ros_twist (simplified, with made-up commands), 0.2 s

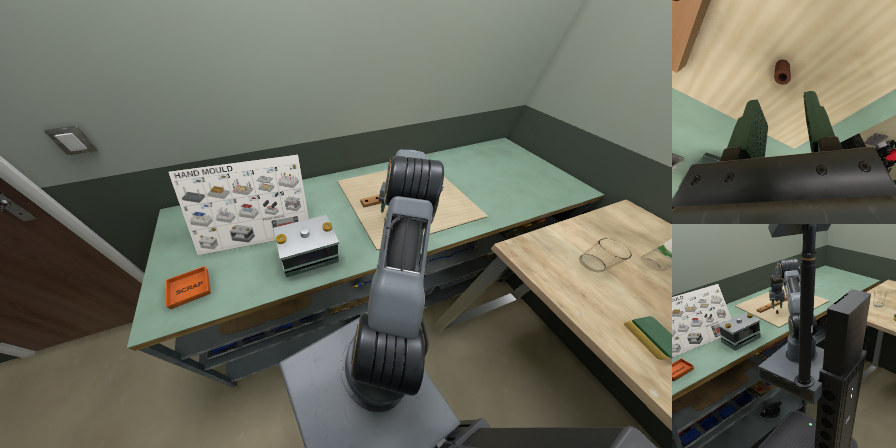R 476 -358 76, 0 1 -100, -73 -68 0, 40. Base. Head -28 48. Camera 10 129 696, 59 -31 -74, -47 -88 0

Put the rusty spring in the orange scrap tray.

twist: {linear: {x: 0.003, y: -0.007, z: 0.008}, angular: {x: 0.00, y: 0.00, z: 0.00}}
gripper: {position: 0.040}
cmd_vel: {linear: {x: 0.000, y: 0.000}, angular: {z: 0.00}}
head: {pan: 0.00, tilt: 0.00}
